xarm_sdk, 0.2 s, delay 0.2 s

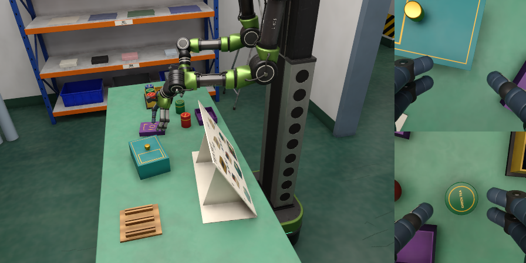R 392 -218 130, 29 2 -96, 17 -98 3, 57, tips 0 -38 146, 12 36 146, -12 36 146. L 545 100 139, 36 11 -93, 29 -96 0, 57, tips 0 38 146, 12 -36 146, -12 -36 146. Base. Camera 591 1314 867, -15 -82 -54, -98 21 -5
right.set_servo_cartesian([391.7, -218.4, 130.4, 178.0, -17.0, 10.6])
right.set_gripper_position(382)
right.move_thumb(0.0, -37.9, 145.8)
right.move_index(11.5, 35.8, 146.4)
right.move_middle(-11.5, 35.9, 146.3)
left.set_servo_cartesian([544.8, 99.6, 138.7, -179.8, -21.9, 17.0])
left.set_gripper_position(381)
left.move_thumb(0.0, 37.6, 145.8)
left.move_index(11.5, -36.1, 146.5)
left.move_middle(-11.5, -36.1, 146.3)
base.move(0.0, 0.0, 0.0)

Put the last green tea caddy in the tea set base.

right.set_servo_cartesian([391.8, -218.3, 113.5, 178.1, -16.9, 10.5])
right.set_gripper_position(482)
right.move_thumb(0.0, -44.9, 145.8)
right.move_index(11.5, 43.8, 146.4)
right.move_middle(-11.5, 43.9, 146.3)
left.set_servo_cartesian([544.7, 99.6, 138.8, -179.8, -21.9, 17.0])
left.set_gripper_position(382)
left.move_index(11.5, -36.4, 146.5)
left.move_middle(-11.5, -36.0, 146.4)
base.move(0.1, -0.1, 0.0)
